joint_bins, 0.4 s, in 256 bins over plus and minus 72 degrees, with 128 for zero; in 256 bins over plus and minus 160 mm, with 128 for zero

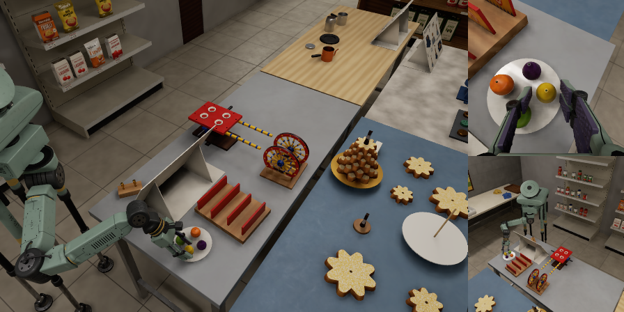R joints 70 82 -73 108 -109 79 28, 811 -134 43, 55 7 -83, 13 -99 0, 49. Torso joints 616. Base. Camera 1090 -729 1140, -12 70 -70, 99 17 0

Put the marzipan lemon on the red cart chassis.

129 127 128 129 127 127 128 65 128 128 128 128
